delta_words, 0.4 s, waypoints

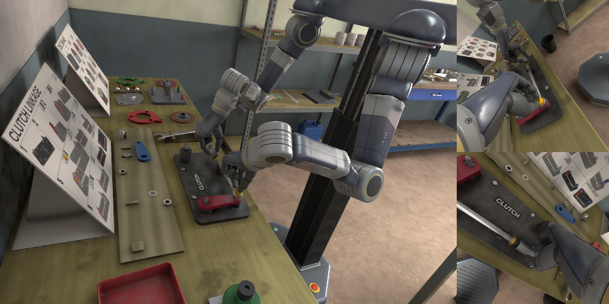R 18 483 803, 27 95 13, -89 30 -35, 6, tips 16 32 124, 16 60 125, 7 45 63, -11 42 56, -22 41 51. L 98 453 589, -2 100 3, 35 3 -94, 3, tips 15 -38 124, 24 -56 125, 6 -56 125, -10 -40 66, -22 -40 59. Base. Camera 527, 8 51 85, 99 -15 0

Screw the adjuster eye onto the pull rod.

R left 3 near 1 tipaway 3 tipright 10 close 6t502519493i503481493m500500500r500500500l501499500 L right 1 down 11 near 1 tipright 1 open 8t500500500i499501501m501485507r500500500l501500500 B500500500
